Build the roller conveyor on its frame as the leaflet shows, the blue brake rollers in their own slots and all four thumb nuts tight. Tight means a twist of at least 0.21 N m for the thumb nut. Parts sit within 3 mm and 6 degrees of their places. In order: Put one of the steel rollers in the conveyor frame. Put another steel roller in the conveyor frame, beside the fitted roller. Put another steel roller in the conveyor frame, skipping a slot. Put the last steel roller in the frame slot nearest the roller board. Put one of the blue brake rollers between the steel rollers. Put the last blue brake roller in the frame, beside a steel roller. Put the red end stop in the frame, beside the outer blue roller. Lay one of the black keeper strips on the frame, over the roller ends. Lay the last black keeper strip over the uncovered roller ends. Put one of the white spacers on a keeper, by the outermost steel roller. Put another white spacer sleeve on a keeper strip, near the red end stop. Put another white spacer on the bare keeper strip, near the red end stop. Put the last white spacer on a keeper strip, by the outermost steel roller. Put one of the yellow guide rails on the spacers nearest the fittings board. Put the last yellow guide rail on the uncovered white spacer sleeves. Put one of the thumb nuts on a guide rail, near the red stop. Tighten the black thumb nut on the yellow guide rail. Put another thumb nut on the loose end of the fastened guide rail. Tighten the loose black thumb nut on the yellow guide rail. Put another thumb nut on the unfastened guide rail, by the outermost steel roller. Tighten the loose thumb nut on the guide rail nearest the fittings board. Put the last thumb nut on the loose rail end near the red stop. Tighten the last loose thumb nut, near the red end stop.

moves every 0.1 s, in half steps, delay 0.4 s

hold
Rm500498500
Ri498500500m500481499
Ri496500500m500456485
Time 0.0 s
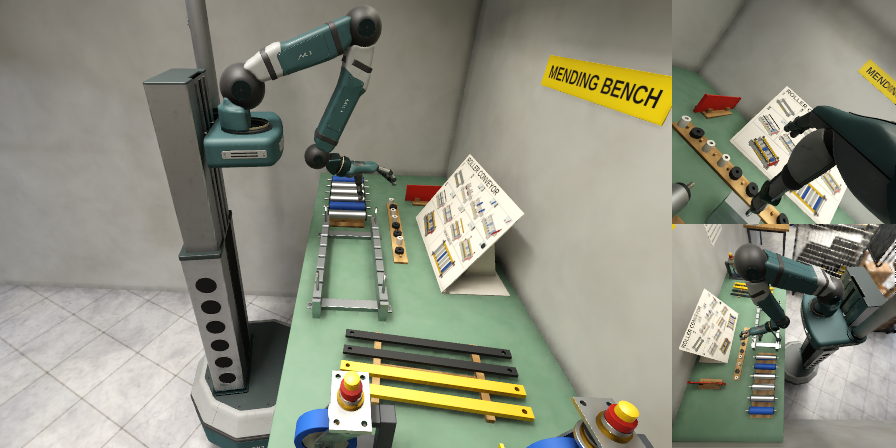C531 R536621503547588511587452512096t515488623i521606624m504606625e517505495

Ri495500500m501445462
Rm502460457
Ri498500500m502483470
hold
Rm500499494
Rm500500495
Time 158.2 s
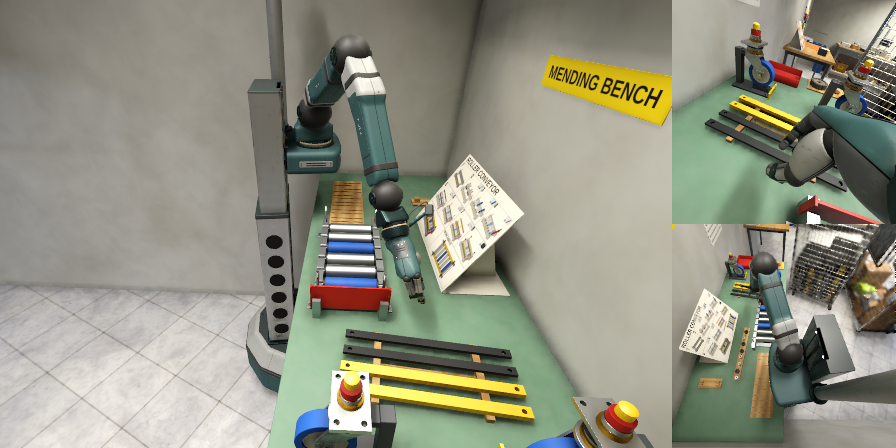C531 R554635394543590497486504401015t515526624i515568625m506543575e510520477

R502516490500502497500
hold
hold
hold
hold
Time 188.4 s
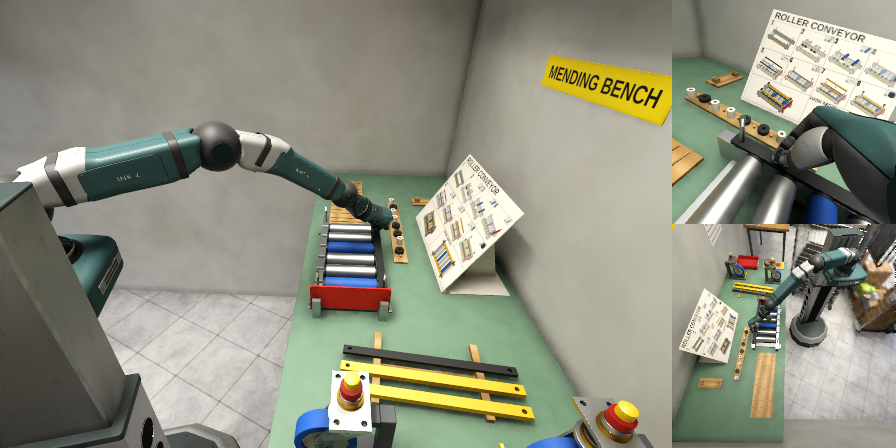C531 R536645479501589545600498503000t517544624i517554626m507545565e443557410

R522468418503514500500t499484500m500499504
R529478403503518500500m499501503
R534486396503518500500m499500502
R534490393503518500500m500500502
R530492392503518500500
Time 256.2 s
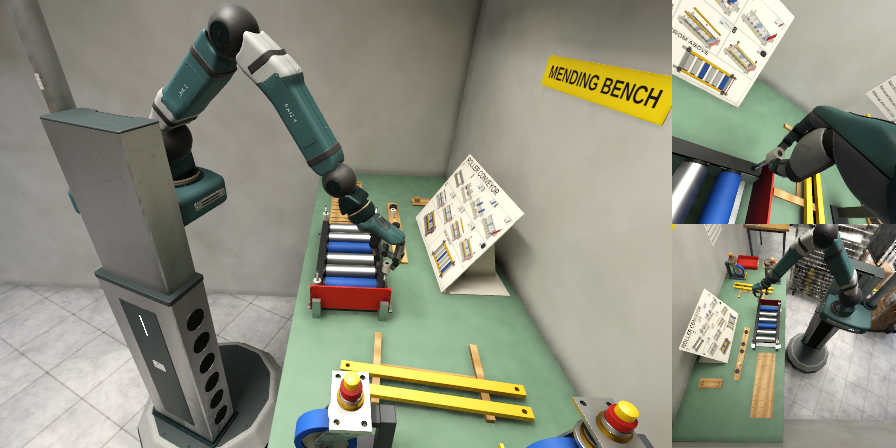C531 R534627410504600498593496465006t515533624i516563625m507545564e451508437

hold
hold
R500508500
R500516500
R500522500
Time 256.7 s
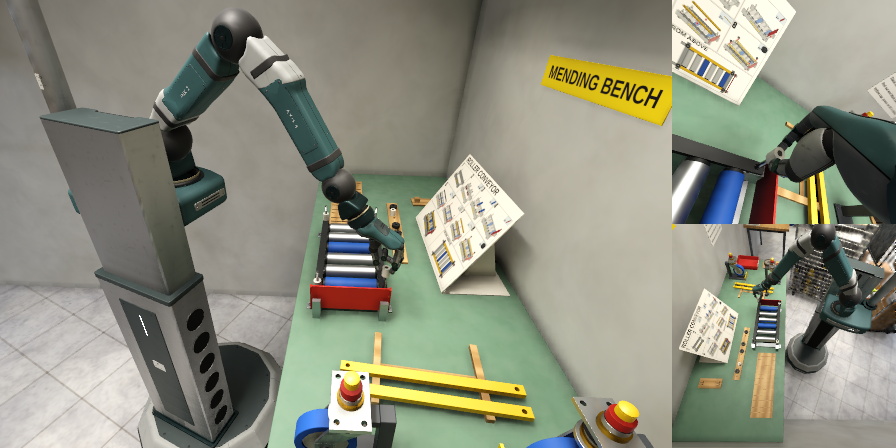C531 R534630410504600499593496464006t515533624i516563625m507545564e452510436

R500520500
R500512500
hold
hold
R500510500
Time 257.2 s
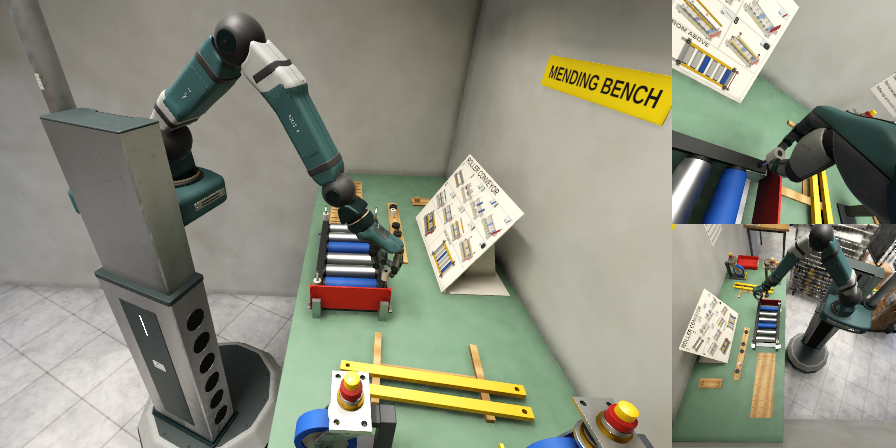C531 R534633410504600499593496464006t515533624i516563625m507545564e454511436

R500520500
R500530500
R500532500
R500526500
R500518500
R500510500
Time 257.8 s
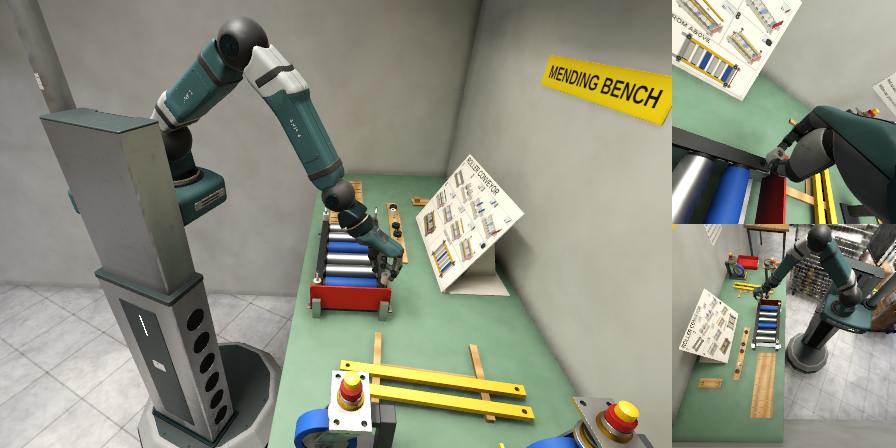C531 R534636409504600499593496464006t515533624i516563625m507545564e455513435

hold
hold
hold
Rt500504499i500496499
Rt500499500i500499500
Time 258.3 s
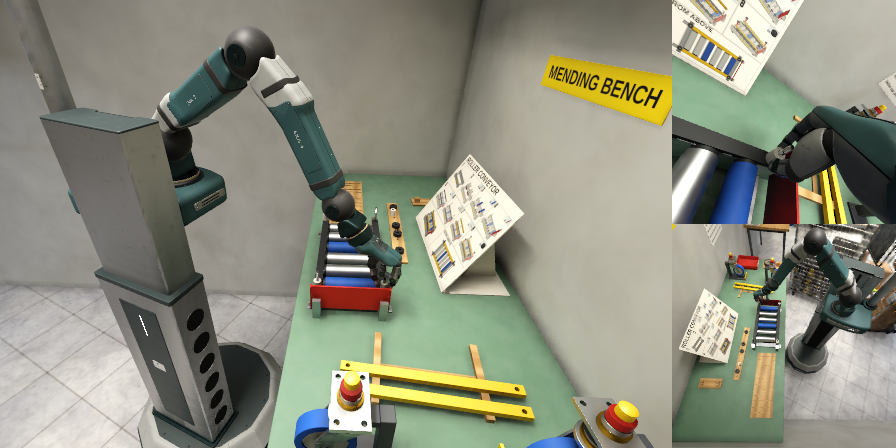C531 R534642409504600499593496464006t515533624i516563625m507545564e458517434

Rt500498500i500502500
Rt500497500i500504500
hold
Rt500497500i500501500m500500501
Rm500499505
Ri499500500m500498507
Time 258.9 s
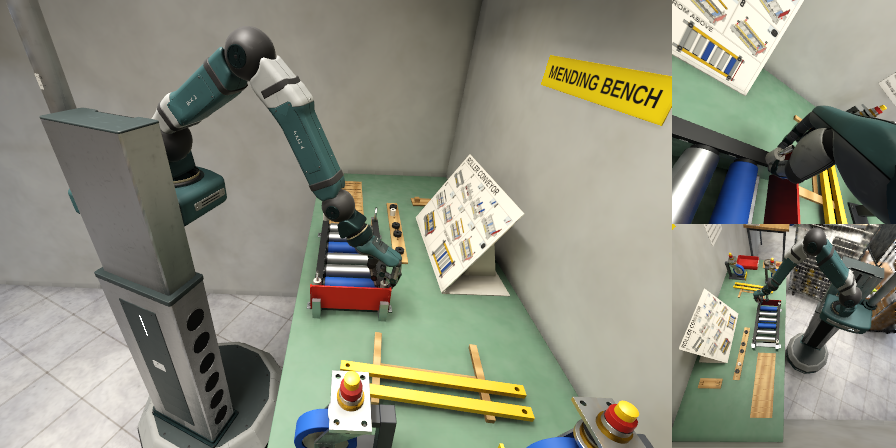C531 R534642409504600499593495464009t515530624i515564625m507545564e458517434

Ri500501500m500499507
Rm500500505
hold
Rm499500503
hold
R500492500
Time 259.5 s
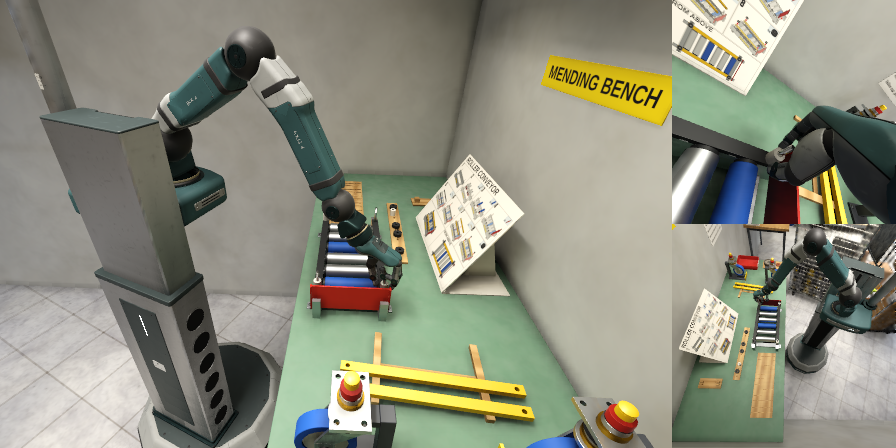C531 R534642409504600499593495464013t515528624i515567625m507543570e458517434

R499478501
R498462504t501496500i500503500
R498450507
R505450526500494500500t500497500
R516464551500488500500
R524484577500484500500
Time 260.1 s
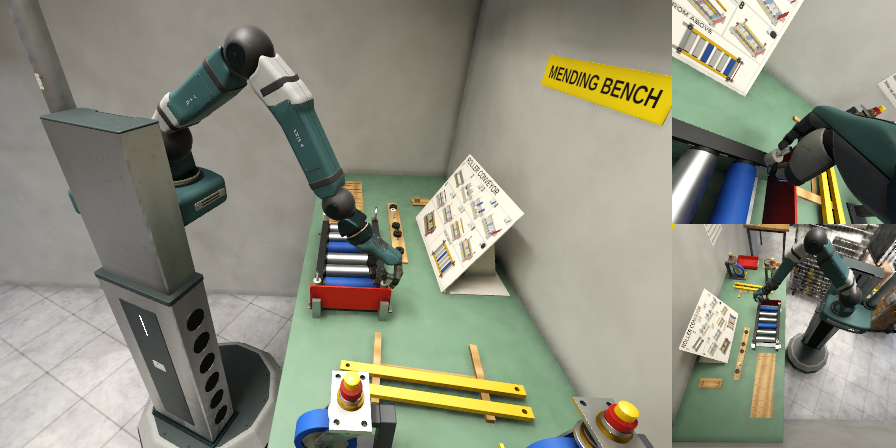C531 R534640410504600499593495464013t515527624i516567625m506543574e457516434

R529498597501480501500
R531502608501478501500
R533506613500478500500
R533506613501480499500
R531508614503480500500
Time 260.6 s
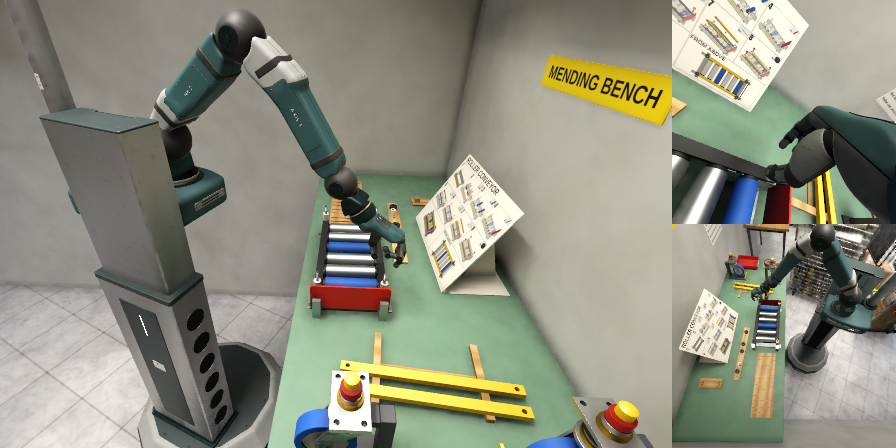C531 R537631419505600499595495470018t515524624i516570625m506543575e454510440

R528508614501480501500
R528506614500478500500
R527506615500478500500
R527506615501480499500
R525508617503480500500
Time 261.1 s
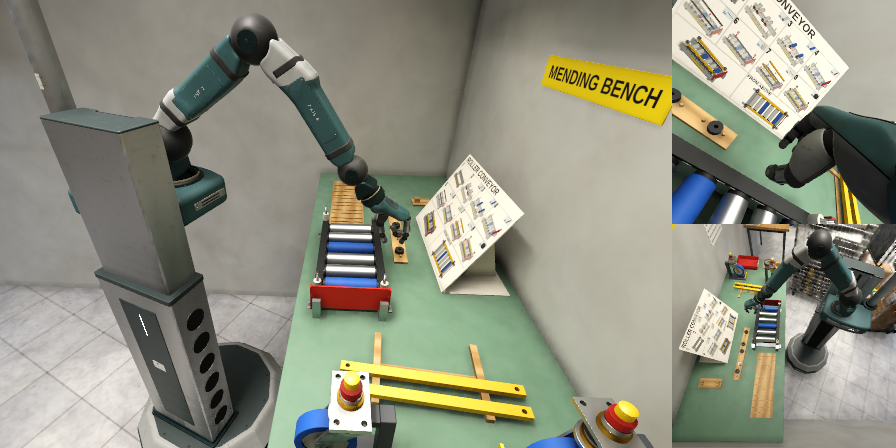C531 R544632444504600500599496487018t515524624i516570625m506543575e458512452

R523508617501480501500
R521506615500480500500
R520506614501482499500
R518508615501482499500
R517508616500482500500
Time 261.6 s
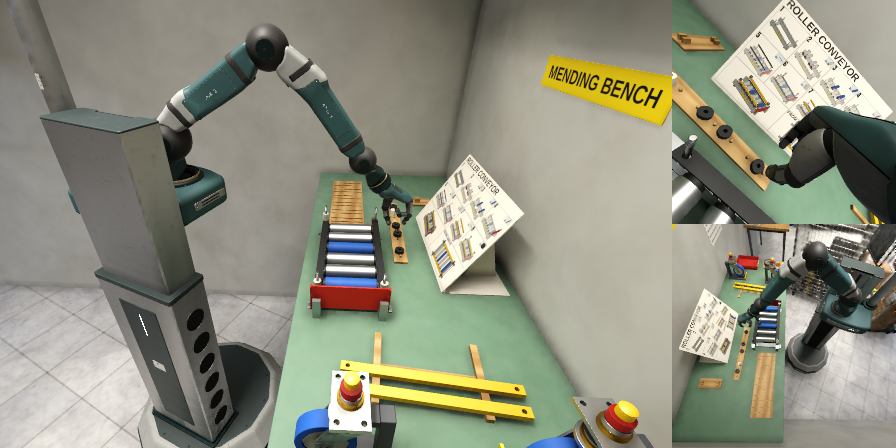C531 R551634476503600501600497507018t515524624i516570625m506543575e462517464

R513508618500482500500
R510508618500482500500
R507512609500482500500
R508518595499484499500
R505524572500488497500
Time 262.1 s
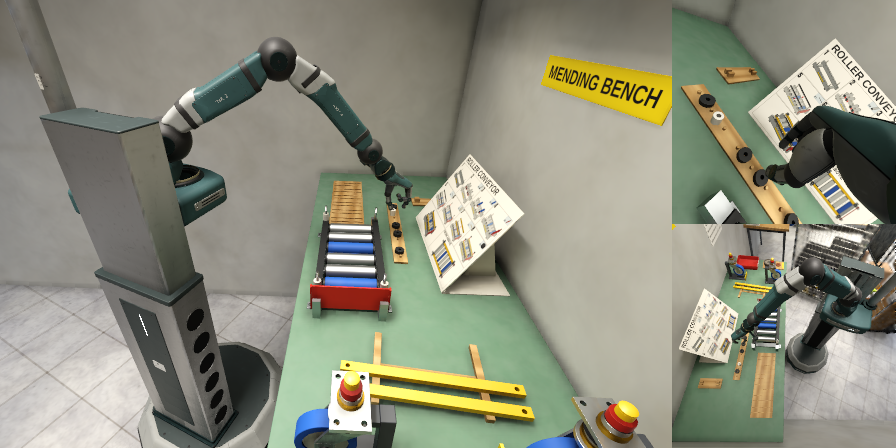C531 R556636505503600502597497524018t515524624i516570625m506543575e465524477

R505526545
R502520523501496499500
R500510508500498500500
hold
hold
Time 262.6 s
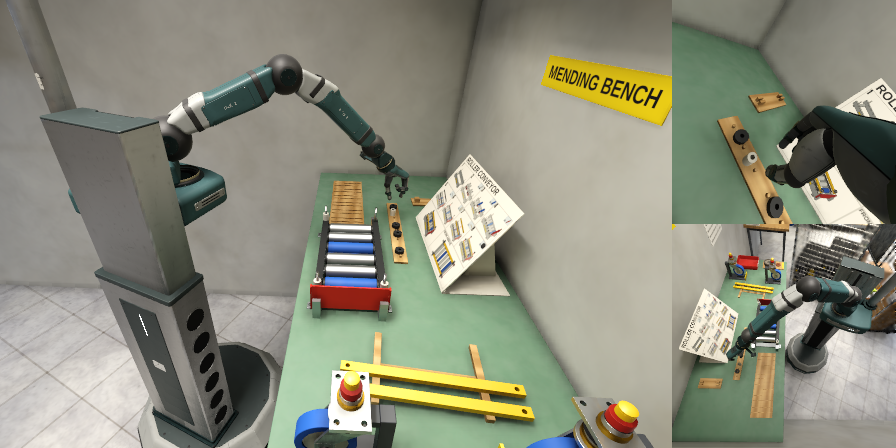C531 R558639528502600501593497538018t515524624i516570625m506543575e467534488

hold
hold
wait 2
R500526500
R500550500501500499500
R500556500
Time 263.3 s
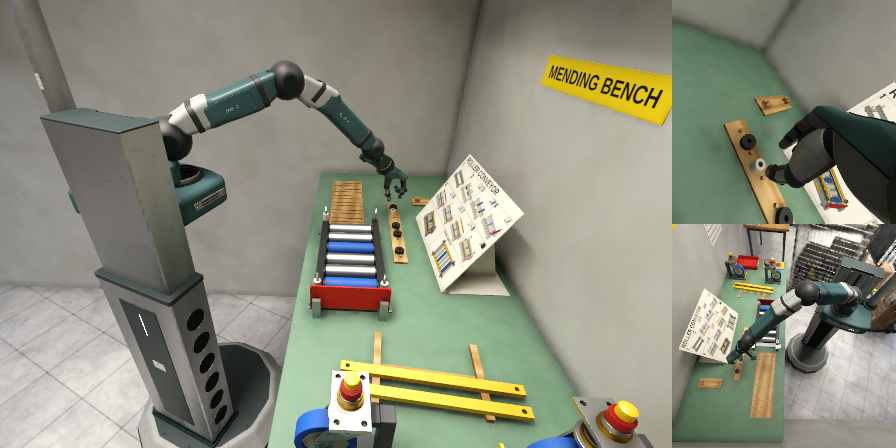C531 R559643533503600501592497540018t515524624i516570625m506543575e468537489

R501544501
R500536500
R500530500t500505500i499495500
R501518499
Rt500505500i500495500
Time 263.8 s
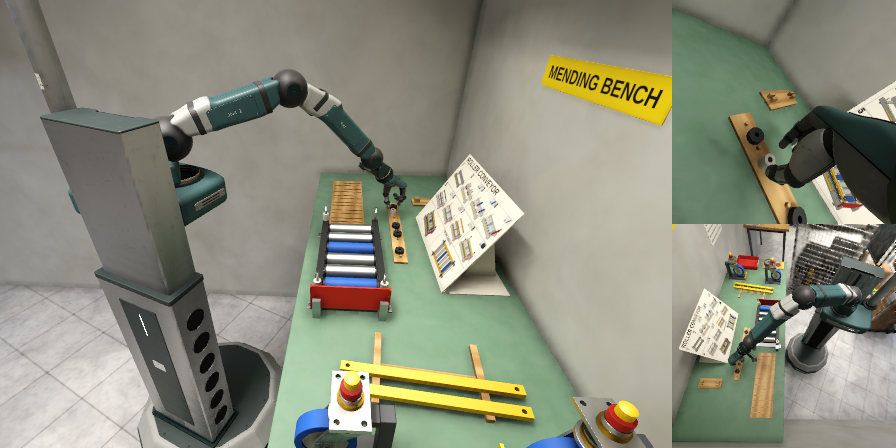C531 R559650533503600502592496539018t515524624i516570625m506543575e469542490

R500500500t500504500i500494500
Rt500504500i500495500
Rt500504500i501494500
Rt500499500i500498500
Rt500503499i501495499m500500499
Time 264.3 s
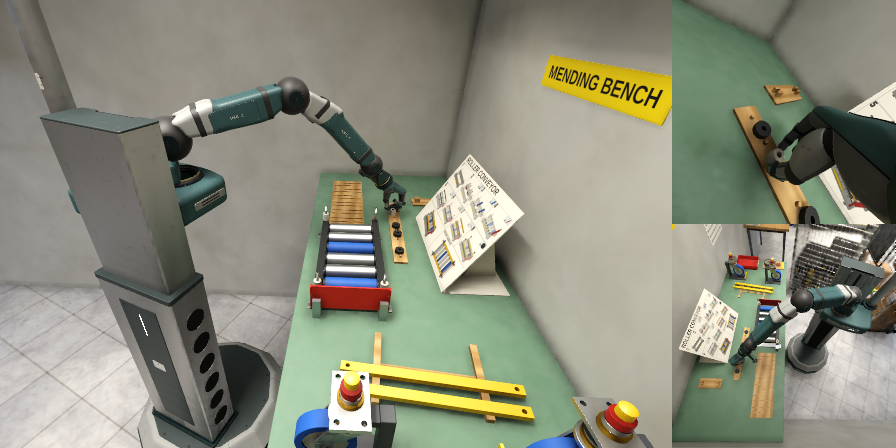C531 R559656533504600502592496539011t515529624i515565626m506543574e471547491

Rt501508497i501492497m500500497
Rt501511497i501490497
R500488500t501509497i501492497m500500497
R499472499m500500497
R497452497500500500500t500509498m500500497
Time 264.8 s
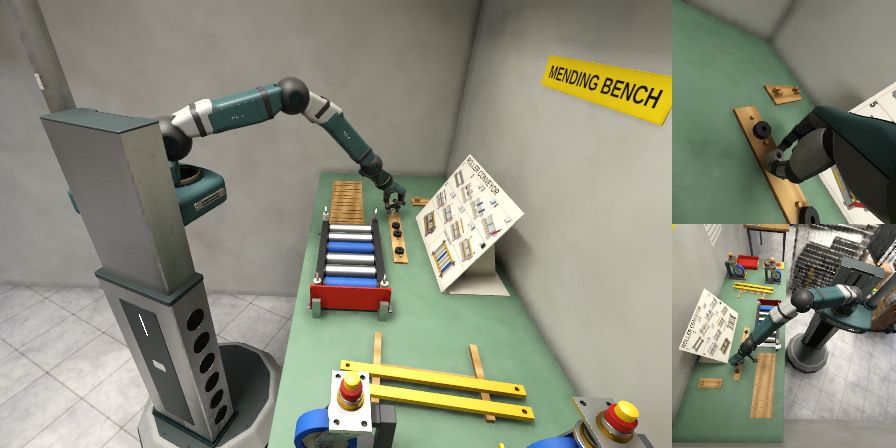C531 R559656533504600502592496539007t515530625i516561626m506543574e471547491

R496438493500502500500t500508498m500500497
R486436474500504500500m500500497
R474442453500506500500t501508498i501493498m500500497
R461446433500508500500m500500497
R454448422501510501500m500500497
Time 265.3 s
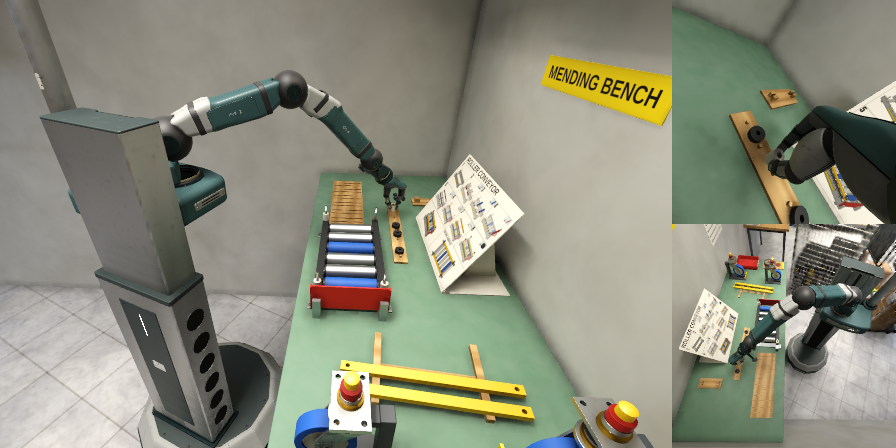C531 R558651533504600502592496539006t515531624i516560625m506544570e470543490

R451450420500510503500
R452450418499510501500m500501498
R452452418499510501500
R454454420499512501500
R461466430499510501500
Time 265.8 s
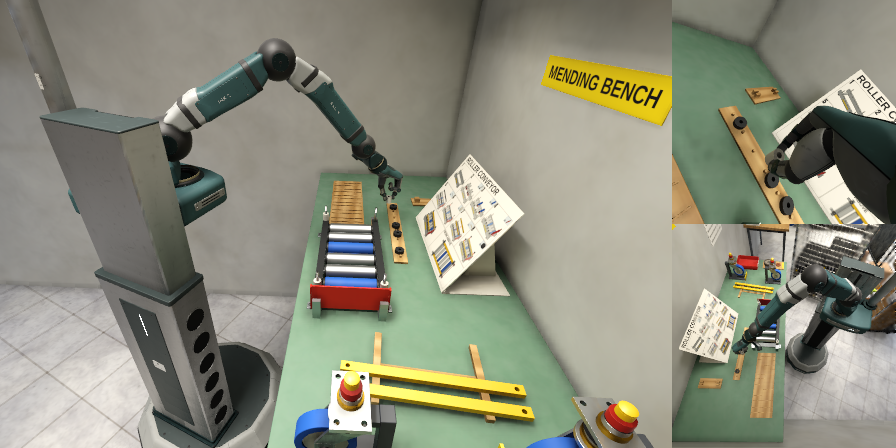C531 R551636520504600502594495534006t515531624i516560625m506544565e463524483

R472482444499508501500
R482504464499506501500
R492518480
R497516491
hold
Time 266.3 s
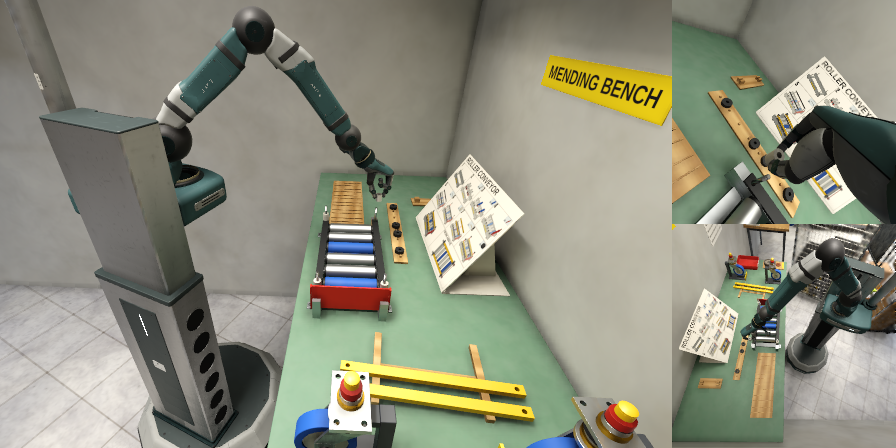C531 R539624499504600501597496524007t515531624i516560625m506545563e453508473

R500500500
hold
hold
hold
hold
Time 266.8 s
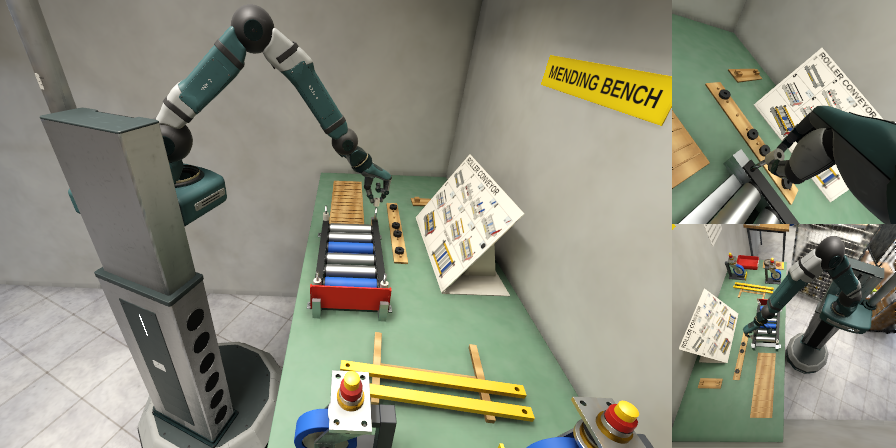C531 R537626495504600501597496522007t515531624i516560625m506545563e453507472

R501508501501502501500
R501514501
R501516501
R500514500
hold
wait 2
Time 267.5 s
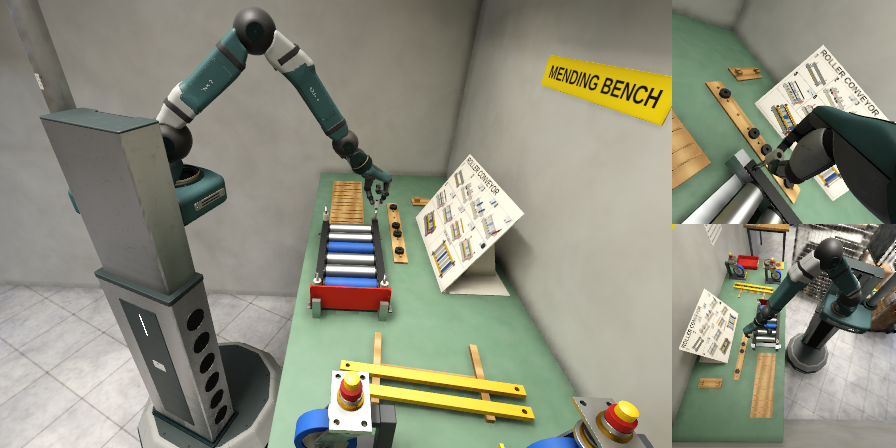C531 R537628495503600501598497522007t515531624i516560625m506545563e453508472

R500508500
R500518500
R500522500
R500518500
R500510500
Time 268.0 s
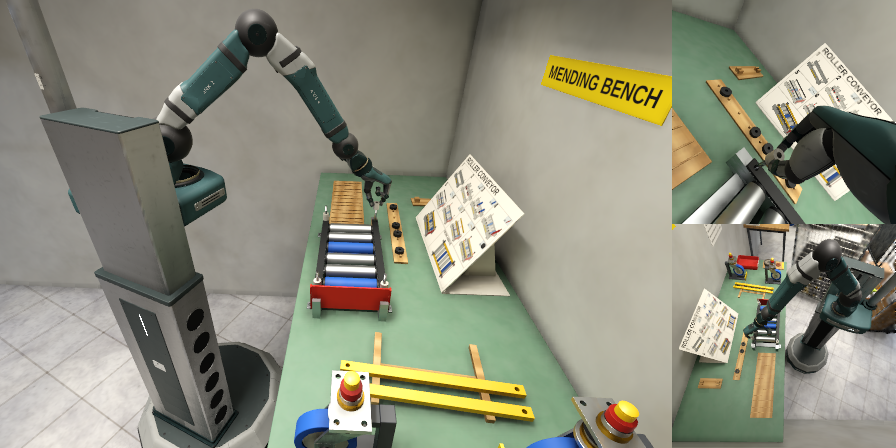C531 R537630495503600502598497522007t515531624i516560625m506545563e454509472

hold
hold
R500500500
R500502500
R500510500
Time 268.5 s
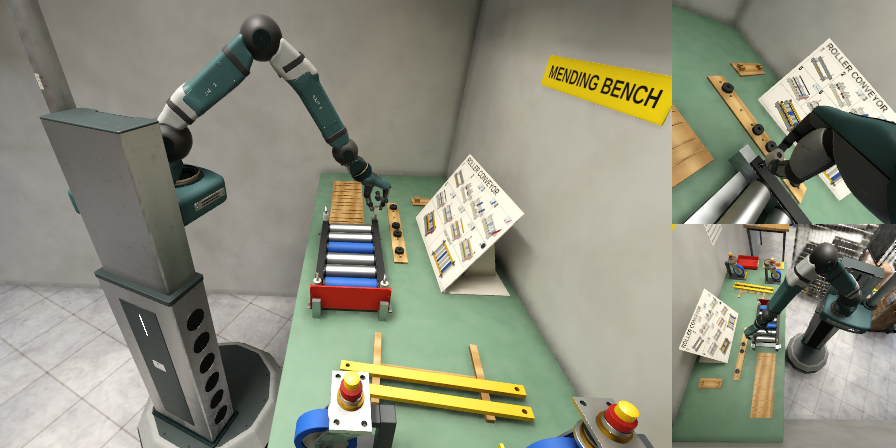C531 R537634495503600501598497522006t515531624i516560625m506545563e457512473

R500520500
R500528500
R500532500
R500526500
R500520500
Rt502508498
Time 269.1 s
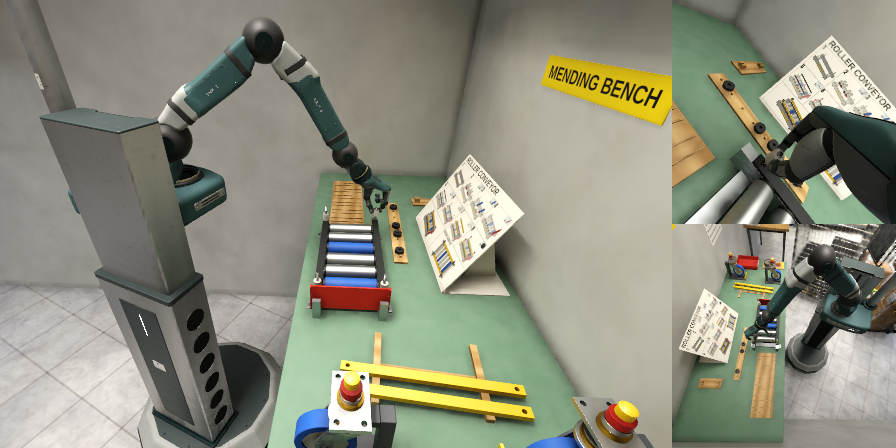C531 R537637495503600501598497522006t515531624i516560625m506545563e458513473

hold
hold
Rt500504499i500497499
Rt499500500i500499500
Rt500498500i500502500
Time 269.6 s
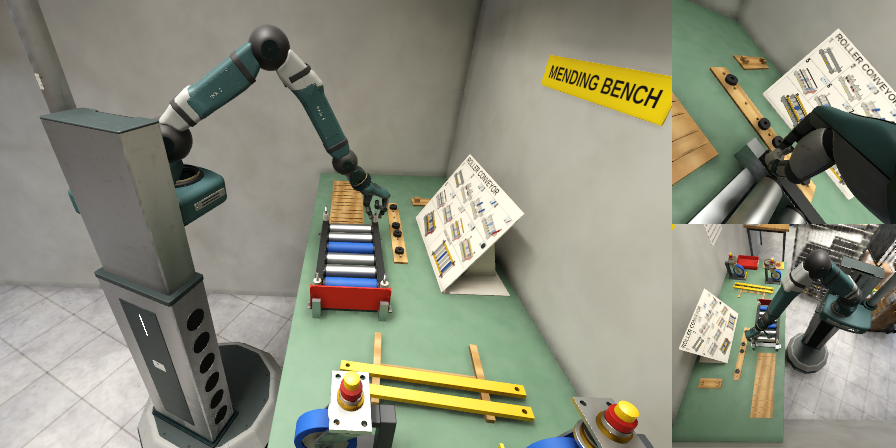C531 R537642495503600501598497522007t516531624i516560625m506545563e461517473

Rt500496500i500504500
hold
Ri500503500m500500502
Ri500502500m500501504
Rm500499506
